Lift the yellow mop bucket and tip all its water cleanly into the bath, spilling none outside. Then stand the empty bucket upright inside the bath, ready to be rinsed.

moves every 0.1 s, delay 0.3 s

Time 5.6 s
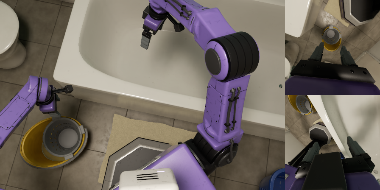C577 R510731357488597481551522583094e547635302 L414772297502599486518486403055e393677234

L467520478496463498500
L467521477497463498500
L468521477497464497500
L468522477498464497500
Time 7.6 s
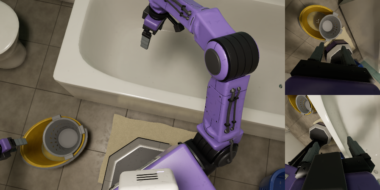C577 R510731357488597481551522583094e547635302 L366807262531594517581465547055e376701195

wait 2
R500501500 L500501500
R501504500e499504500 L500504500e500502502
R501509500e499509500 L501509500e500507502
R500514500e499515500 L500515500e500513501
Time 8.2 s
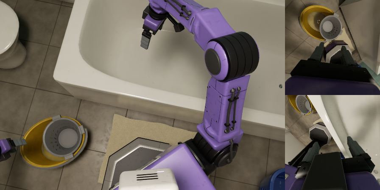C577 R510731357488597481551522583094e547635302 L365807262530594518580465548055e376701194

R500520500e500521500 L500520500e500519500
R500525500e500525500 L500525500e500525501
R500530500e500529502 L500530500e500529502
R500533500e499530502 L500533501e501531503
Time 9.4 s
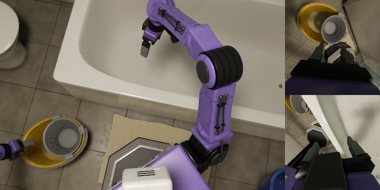C577 R510754357488597481551522583094e547655302 L365830262530594518580465548055e377721196

R500528500e500528500 L500527500e500527500
R501528500e500528501 L500528500e500528500
R501527500e500528500 L500528500e500528500
R500526500e500528500 L500527500e500527499
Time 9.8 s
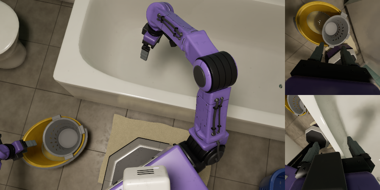C577 R510763357488597481551522583094e547664302 L365839262530594518580465548055e377730196

R500527500e500528500 L500527500e500528499
R500528500e500528500 L500528500e500528500
R500527500e500528500 L500527500e500527499
R500529500e500529500 L500529500e500528500
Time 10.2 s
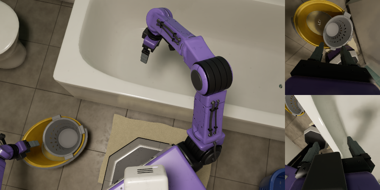C577 R510772357488597481551522583094e547673302 L365848262530594518580465548055e377739196

R500528500e500529500 L500528500e500528499
R500529500e500529500 L500529500e500529500
R500528500e500528500 L500528500e500528499
R500528500e500528500 L500528500e500528500
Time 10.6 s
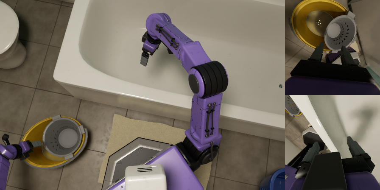C577 R510781357488597481551522583094e547682302 L365857262530594518580465548055e377748196

R500528500e500528500 L500527500e500528499
R500528500e500528500 L500528500e500528499
R500526500e500528499 L500526500e500527499
R500522500e501527498 L500523500e499525497
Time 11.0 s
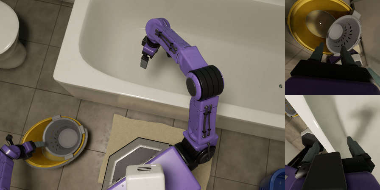C577 R510790357488597481551522583094e547691302 L365866262530594518580465548055e377758196

R500517500e501522498 L500517500e499519497
R500511500e500515498 L500511500e500513498
Re500507500
hold
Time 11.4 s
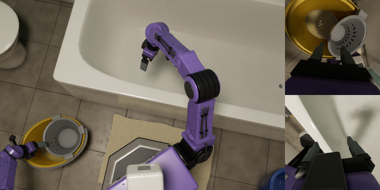C577 R510798357488597481551522583094e547700302 L365874262530594518580465548055e377767195

hold
L500506499
L500512499
L503523500
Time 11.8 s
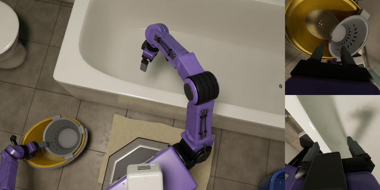C577 R510800357488597481551522583094e547704301 L365876262530594518580465548055e376770195

L506533503
L510541505
L512544507
L513543508
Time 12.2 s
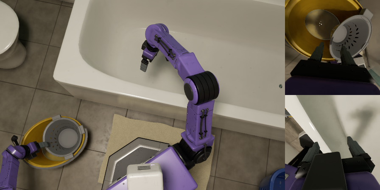C577 R510800357488597481551522583094e547704302 L366881262530594518580465548055e377772196

L513540507
L511534507
L509528505
L507520504
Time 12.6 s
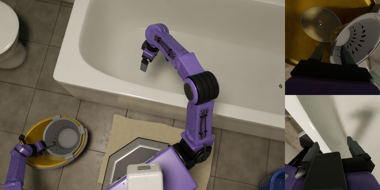C577 R510800357488597481551522583094e547704302 L369894264531593518580465548055e379781203

L505513502
L502507502
L501503501
hold
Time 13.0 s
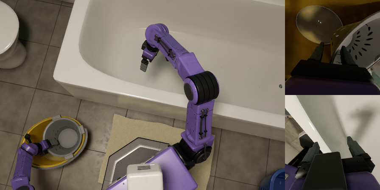C577 R510800357488597481551522583094e547704302 L372903266531594518580465548055e383788208

L500500500500500500460
L500500500500500500460
L500500500500500500460
L500500500500500500483
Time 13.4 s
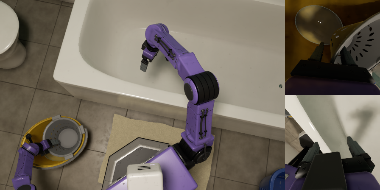C577 R510800357488597481551522583094e547704302 L373904266530594518580465548055e384790208

hold
hold
R501500499500500499486 L500496500
L500490500
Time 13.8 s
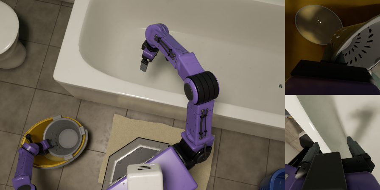C577 R510800357488597481551522583094e547704302 L373904266531593518580464549014e384790208

L500477500
L501462501501500501500
R501500500 L503446501
R501499500 L508434503501499499500
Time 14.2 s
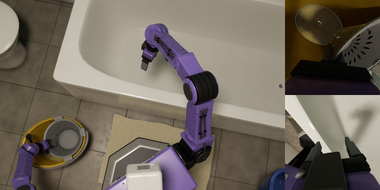C577 R510800357489598481551522583080e547704301 L373904266531593518580464548014e384789208

R499497499 L513420505504499496500
R497492497 L515418503
R493485494500499501500 L515419503501498500500
R489478491 L519421504501499499500
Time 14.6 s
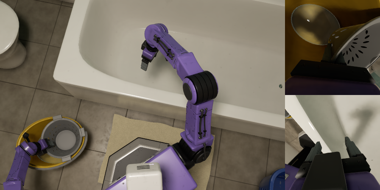C577 R510800357489598481551522583080e547704301 L374889266529594517581466548013e379778203

R483468488 L523422505503499496500
R477459484499499500500 L525423505
R472452481 L524424505503498498500
R468448479499498501500 L525424506503498499500
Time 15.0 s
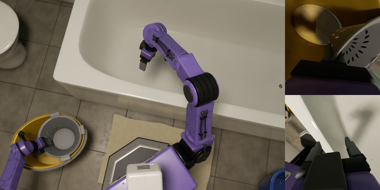C577 R508796355489597481551522583080e547702300 L379865266527595516581469550013e376762193

R466447477499498501500 L526424506
R464447475499498501500 L528424506503498498500
R463448474499498501500 L529424506
R461450473499498501500 L529425506503498497500
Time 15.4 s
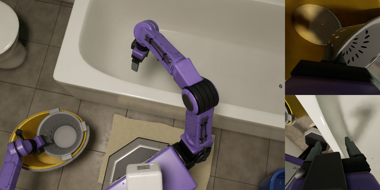C577 R498780349489597480550523584080e545698293 L386842267527595517579468552013e376754183

R460452472499497501500 L529425506503498498500
R458455471 L530426507503498499500
R456457470498497501500 L531426508
R454460469 L531426508503498499500
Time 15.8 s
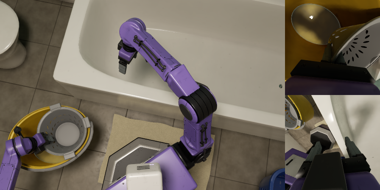C577 R486764341489597479548524585080e542696287 L395820268529594517577467554013e378749177

R451464467498497501500 L532426509
R450469466 L531428509503498498500
R450476466499497501500 L530431510503498499500
R453481468499497501500 L527436510503498500500
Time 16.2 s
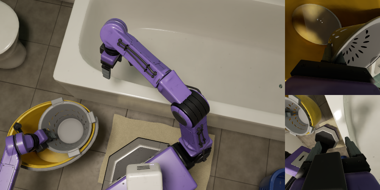C577 R471750332489597478545525586080e536695284 L405798270528594518576467556013e379743177

R459488472 L524445510502498500500
R466492477498498501500 L520455509
R475496483 L514467508
R483498488 L509476506503499499500
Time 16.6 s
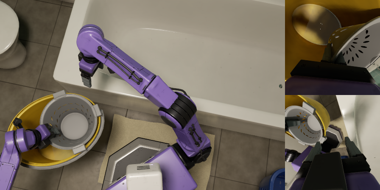C577 R455742322489597476542526587080e527698283 L414778273527594519575466557013e381735180

R491499493
L502490501502499500500
hold
hold
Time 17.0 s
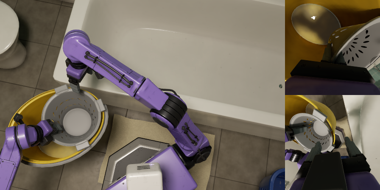C577 R446741317489596475541527587080e521701283 L418768276528594521574465558013e383729184

L501495500502500497500
hold
L501495499
hold
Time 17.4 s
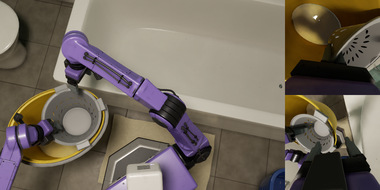C577 R446741316489596475541528587080e520701283 L418768276527594521574466558013e384728184

hold
hold
R502499499 L502494499
hold
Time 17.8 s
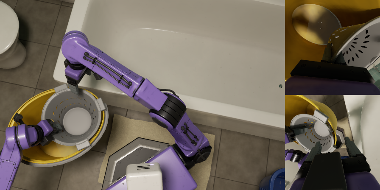C577 R446741316489596475541528587080e520701283 L419768276527594521574466558013e384729184

hold
hold
hold
R502503498e500498495
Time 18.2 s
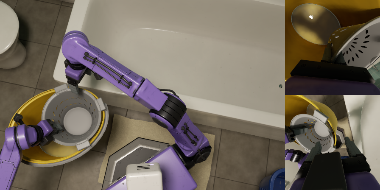C577 R446741316489596475541528587080e521701283 L419767276529593522573464558013e384729184

R503509497499501501500e502497494 L501495499502500497500
R503519495498502502500e504495493
R503528493497503502500e506495493
R501535491497502502500e504495492 L500495500501500501500e503494501
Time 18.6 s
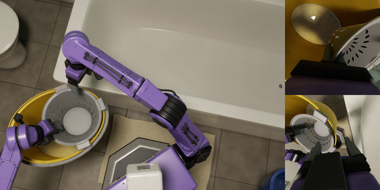C577 R446741316489596475541528587080e521701283 L419767276528594521574465558013e384729184

R499538489 Le502494501
R497540487
R496540487500501500500e500500500
R496539487e500501503 L501495498501500498500
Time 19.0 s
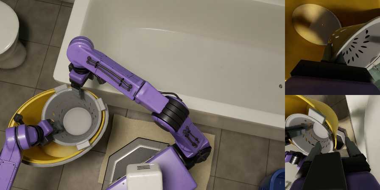C577 R446750314486595472542531585080e522699280 L419768276527594521574465558013e384729184

R496535489e498502503 L501494499
R497530491e496502501
R497524491e497502503
R498517493e500502506
